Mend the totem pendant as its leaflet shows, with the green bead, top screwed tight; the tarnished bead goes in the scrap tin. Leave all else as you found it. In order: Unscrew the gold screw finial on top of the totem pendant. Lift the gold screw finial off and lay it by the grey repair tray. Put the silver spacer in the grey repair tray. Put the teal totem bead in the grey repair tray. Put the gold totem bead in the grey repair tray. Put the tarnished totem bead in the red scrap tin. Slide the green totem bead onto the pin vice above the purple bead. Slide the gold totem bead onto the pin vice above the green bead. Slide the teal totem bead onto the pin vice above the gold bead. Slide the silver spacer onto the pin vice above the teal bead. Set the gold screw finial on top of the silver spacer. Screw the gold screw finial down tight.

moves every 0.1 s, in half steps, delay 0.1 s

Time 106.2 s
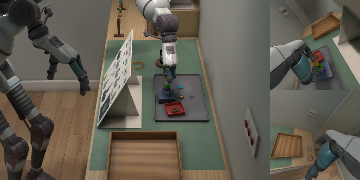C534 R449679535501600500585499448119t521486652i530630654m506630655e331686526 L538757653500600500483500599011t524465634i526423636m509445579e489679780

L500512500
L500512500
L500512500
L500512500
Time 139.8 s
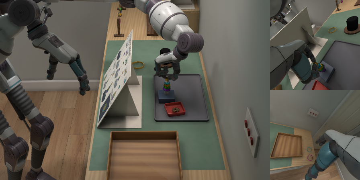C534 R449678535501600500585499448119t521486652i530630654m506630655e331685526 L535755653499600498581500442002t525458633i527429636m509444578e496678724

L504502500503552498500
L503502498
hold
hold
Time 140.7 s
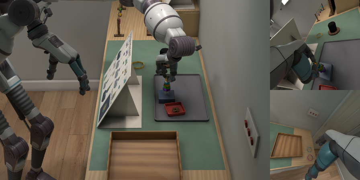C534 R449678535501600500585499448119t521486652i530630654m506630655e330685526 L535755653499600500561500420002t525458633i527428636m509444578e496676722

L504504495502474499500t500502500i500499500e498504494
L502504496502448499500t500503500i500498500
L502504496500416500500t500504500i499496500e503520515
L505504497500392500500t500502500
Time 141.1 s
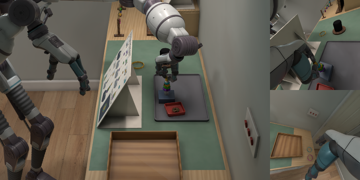C534 R449678535501600500585499448119t521486652i530630654m506630655e330685526 L535755652500600500574500433005t525460633i527426636m509444578e496677722

L508500497500378500500e505516566
L506500501498376501500i500498500m500501506e504510598
L506496501497376499500t499499500i500499500m500501507
L506496501497376499500m500500507e494500637
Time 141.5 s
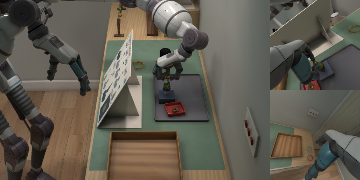C534 R449679535501600500585499448119t521486652i530630654m506630655e330685526 L536756652500600502598500517009t525462633i526422636m509445582e497681739

L506496501496376500500m500500507
L505498504494380499500m500500506e480482642
L502498503494390499500m500501506
L502496503494400499500e475468602
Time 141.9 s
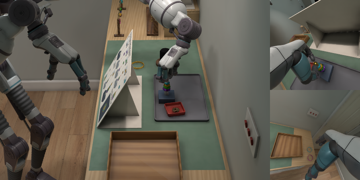C534 R449679535501600500585499448119t521486652i530630654m506630655e330686526 L537756652500600503560498580008t524462633i526422636m509445589e495679759

L501498502494412499500
L500496500494422499500e482458557
L498500501494432499500
L498498501496438498500e489450524
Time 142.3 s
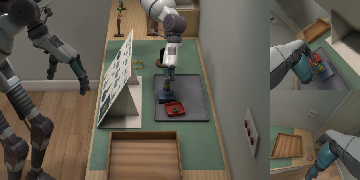C534 R449679535501600500585499448119t521486652i530630654m506630655e330686526 L538756653499600502495498600008t524462633i526422636m509446593e490670776

L498498501497444499500
L498498501499446498500t501499500
L498500501499448498500e495490508
L497498499499444498500e496526517
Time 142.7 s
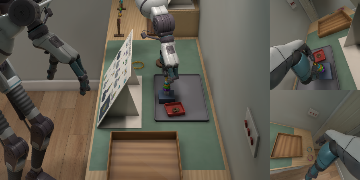C534 R449678535501600500585499448119t521486652i530630654m506630655e331686526 L538756653499600501456499590008t524462633i526422636m509446593e489663778

L501500502499438498500e499538513
L501500502501430497500t501499500
L500498500501424497500
L497498499501416497500
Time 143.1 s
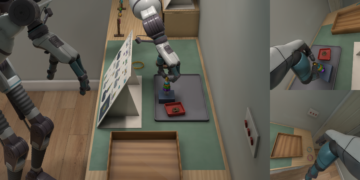C534 R449678535501600500585499448119t521486652i530630654m506630655e330685526 L538756654499600500422499562007t524461633i526422636m509446593e489668778

L497498499501404497500e521502436
L496498498501394497500
L496500498502384499500e528502392
L496498498503378498500e524504379
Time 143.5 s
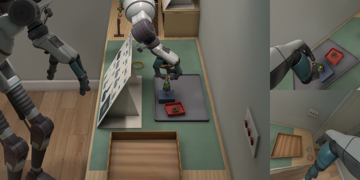C534 R449679535501600500585499448119t521486652i530630654m506630655e331686526 L537756654499600498400499498007t525461633i526422636m509446593e494670763

L496498498504376500500e520512373
L495498496504376500500e513522377
L495502496506376501500e507502374
L494502494506382501500t499500500e498456375
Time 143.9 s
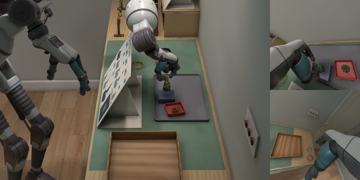C534 R449679535501600500585499448119t521486652i530630654m506630655e331685526 L536756654499600498437498422007t525461633i526422636m509446593e497672740

L497496495506402501500e493444397
L500494496504430500500e492460429
L499496498503462501500
L502496499
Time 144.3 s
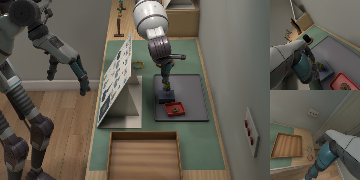C534 R449679535501600500585499448119t521486652i530630654m506630655e331685526 L535756653500600499490499400007t524461633i526422636m509446593e496665727

hold
hold
L501500502502502499500t500498500i500503500
Lt500496500i500505500
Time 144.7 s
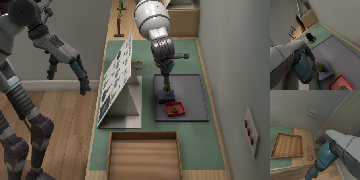C534 R449678535501600500585499448119t521486652i530630654m506630655e331685526 L535756654499600500496500400007t524461633i526422636m509446593e496665725

L501500502500504500500t500496500i500505500
L501500502500504500500t500496500i501505500
L501500502500504500500t500501499i500502499e498490501
L500502500500504500500t501498498i501503498m500500498
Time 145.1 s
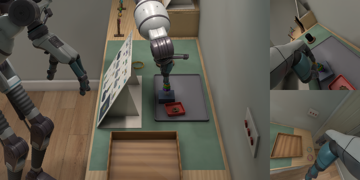C534 R449678535501600500585499448119t521486652i530630654m506630655e330685526 L535756654500600500494500400002t524458634i527427636m509446593e496664725

L500502500500504500500m500500496
L500502500500508500500t501496499i501503499
L501500502500526500500m500500496
L501500502500552500500m500500496
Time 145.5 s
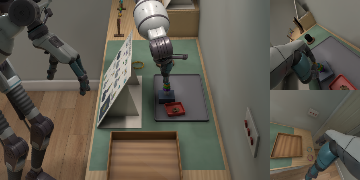C534 R449679535501600500585499448119t521486652i530630654m506630655e330685526 L535756654500600500488500401001t524458633i527427635m509446589e496662726

L502502503500582500500e499468553
L504502502500606500500i500504498m500500498
L505502504498620501500e495466596
L507502503497622499500t501496498m500500498e492470613
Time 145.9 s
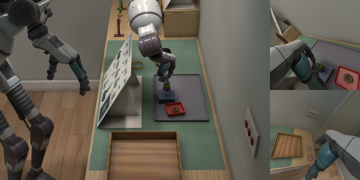C534 R449678535501600500585499448119t521486652i530630654m506630655e330685526 L536756654500600501441501419001t524458633i527427635m509446586e495658735

L506502501497622499500
L504502500497622499500t501495498m500500497e482494623
L506502498497618499500
L505502497497610502500t502493497i501504498m500499497e478504602
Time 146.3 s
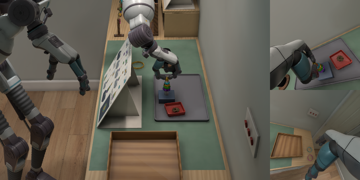C534 R449678535501600500585499448119t521486652i530630654m506630655e331686526 L537756654500600502400500493002t524459633i527428635m509445583e493654757

L506502498497598502500i501505498e481504577
L503502498497586502500m500499498e483490551
L503502498497574502500t501493497m500500498e489482524
L502502496497562502500e492478510
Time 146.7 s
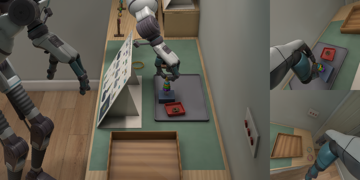C534 R449679535501600500585499448119t521486652i530630654m506630655e330685526 L537756654500600502424499565002t524458633i527428635m509444580e489652772

L502502496497552502500
L502502496497548502500e502526511
L505502497498546501500
L503502498498546501500
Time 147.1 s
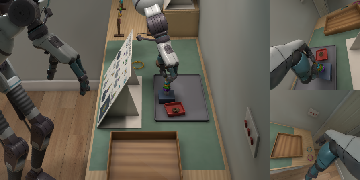C534 R449678535501600500585499448119t521486652i530630654m506630655e331686526 L537755654500600501450499587002t524458633i527428635m509445579e488652773

L502502496498548501500
L502502496499550503500
L502502496499556503500
L502502496499564503500
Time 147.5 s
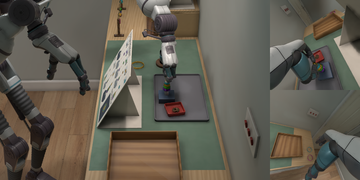C534 R449678535501600500585499448119t521486652i530630654m506630655e330686526 L537756653501600501487500599002t524459633i527428635m509445579e490666775

L502502496501574502500e516554459
L501502494501584502500
L501502494501594502500e521534415
L500502496502606503500
